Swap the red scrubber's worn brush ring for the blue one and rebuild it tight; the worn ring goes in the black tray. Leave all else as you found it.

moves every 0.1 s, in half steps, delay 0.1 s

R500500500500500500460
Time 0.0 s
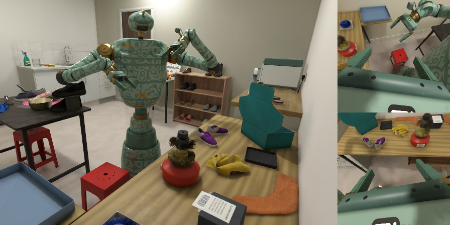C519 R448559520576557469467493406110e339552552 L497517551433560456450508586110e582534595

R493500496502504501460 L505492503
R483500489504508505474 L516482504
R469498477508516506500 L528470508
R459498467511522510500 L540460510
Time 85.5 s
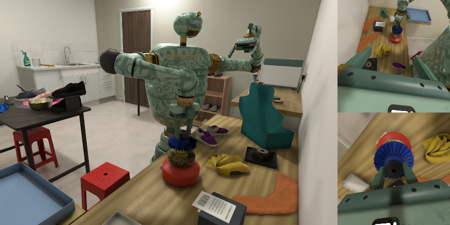C519 R517586428500600500590500543045e447517438 L594511513451560437425508566110e649528592

R497498501500590500500
R497498501500604500500
R497498501500614500500
R499498502500616500500
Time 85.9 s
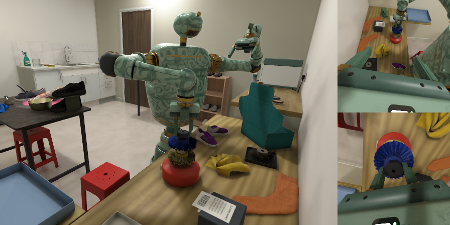C519 R517586428500600500596500472045e446520438 L594511513451560437425508566110e649528592

R499498502500614500500
R499498502500614500500
R499498502500616500500
R500498500499616502500
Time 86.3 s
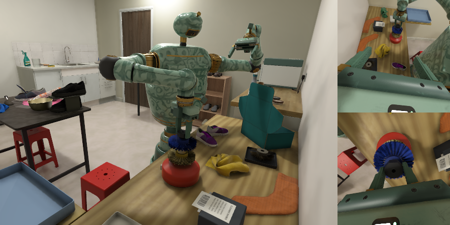C519 R517586428500600500544500410045e446524438 L594511513451560437425508566110e649528592

R500498500499614502500
R500498500499614502500
R500498500499614502500
R500498500499614502500
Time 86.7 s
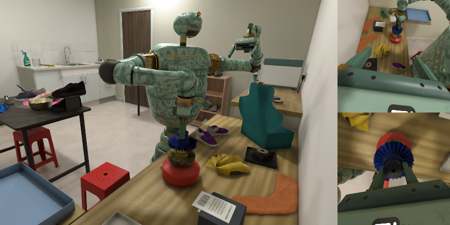C519 R517586428501600501464501407045e445527438 L594511513451560437425508566110e649528592

R500498500499616502500
R500498500499616502500
R498498499499616502500
R498498499499614502500
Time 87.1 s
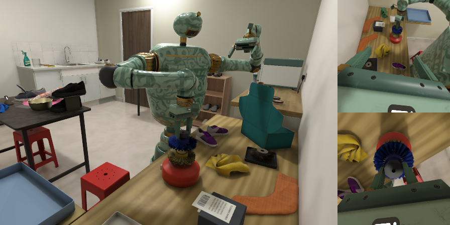C519 R517586428501600500407501464045e445532439 L594511513451560437425508566110e649528592

R498498499499614502500
R500498500499614502500
R500498500499614502500e504512500
R498498499501614503500
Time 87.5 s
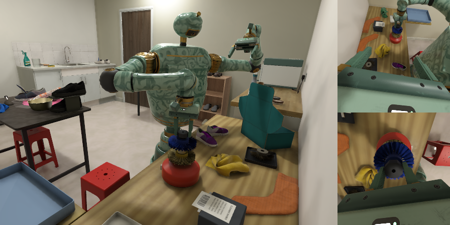C519 R517586428501600500407501536045e445535439 L594511513451560437425508566110e649528592

R498498499501616503500
R498498499501616503500
R498498499501614503500
R498498499501612503500
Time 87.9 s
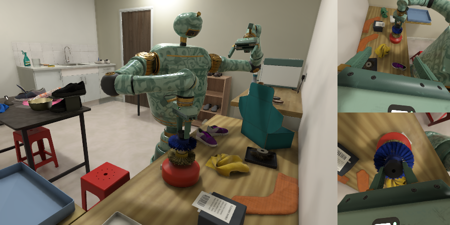C519 R517586428501600500463501593045e446539440 L594511513451560437425508566110e649528592

R497498501502598501500
R497498501502578501500
R497498501502550501500
R499498502502518501513
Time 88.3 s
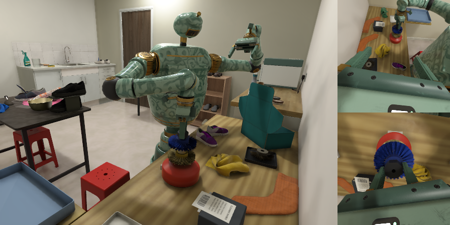C519 R517586428501600499530500596045e447544440 L594511513451560437425508566110e649528592

R499498502502480501500
R499498502502448501500
R500500500500420500500
R500500500500400500500
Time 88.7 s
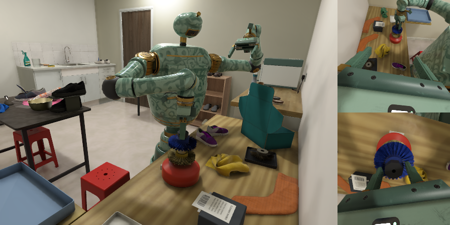C519 R517586428500600500507500600058e446542440 L594511513451560437425508566110e649528592

R499498502502392501500
R499498502502392501500
R498498499500394500500
R498500499500392500500
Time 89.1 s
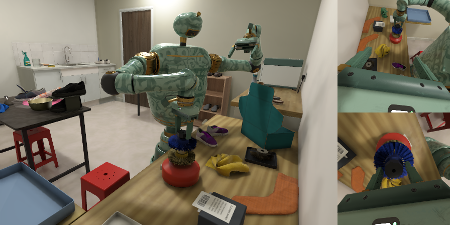C519 R517586428500600500429500570058e446536439 L594511513451560437425508566110e649528592

R499500502500392500500
R499498502500392500500
R500498500501392498500
R500498500502392501500
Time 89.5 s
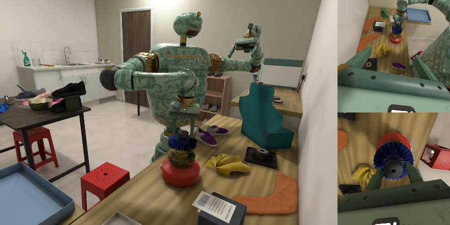C519 R517586428500600500400500499058e445532439 L594511513451560437425508566110e649528592

R499498502502392501500
R500498500500392500500
R500498500501392498500
R500498500501392498500
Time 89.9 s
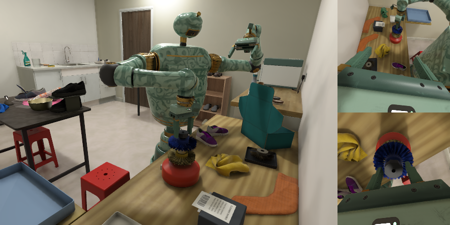C519 R517586428500600500430500429058e446528438 L594511513451560437425508566110e649528592

R499500502500392500500
R499500502500392500500
R499498502500392500500
R500498500500394500500
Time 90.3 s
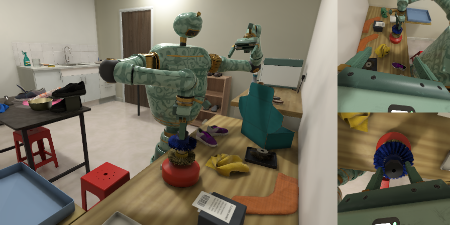C519 R517586428500600500501500400058e446525438 L594511513451560437425508566110e649528592

R500498500500408500500
R500500500502426501482
R499498502502456501500
R499498502500480500500
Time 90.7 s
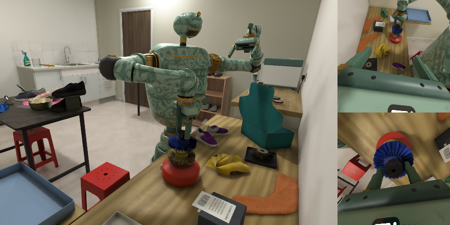C519 R517586428500600500549500413044e446523438 L594511513451560437425508566110e649528592

R500498500500494500500
hold
R500498500500500500495
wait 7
R500498500500528500500
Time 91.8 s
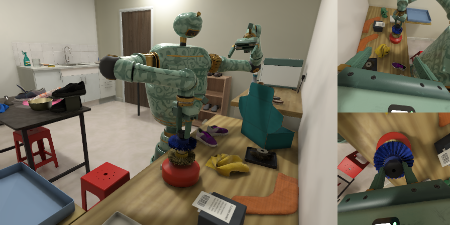C519 R517586428500600500554500416044e446522438 L594511513451560437425508566110e649528592

R500498500500556500500
R500498500500582500500
R500498500498598499500
R501498498498606499500
